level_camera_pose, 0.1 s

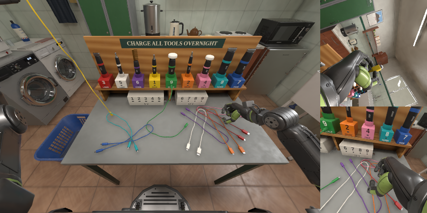R 327 443 353, -43 89 17, 27 -5 96, 17, tips 17 25 106, 17 69 107, 6 44 74, -10 40 66, -21 39 59. L -381 -70 448, 92 -39 10, 9 -3 -100, 6, tips 20 -31 107, 18 -59 109, 6 -45 62, -10 -43 55, -22 -42 51. Base. Head 0 46. Camera 556, 0 72 69, 100 0 0
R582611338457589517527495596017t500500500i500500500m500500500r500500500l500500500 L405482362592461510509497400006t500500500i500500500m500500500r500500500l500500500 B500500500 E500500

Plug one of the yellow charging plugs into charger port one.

R582611338457589517527495596016t500500499 L405487355592461505505497400000t500480489i505520487m500500501 E499500
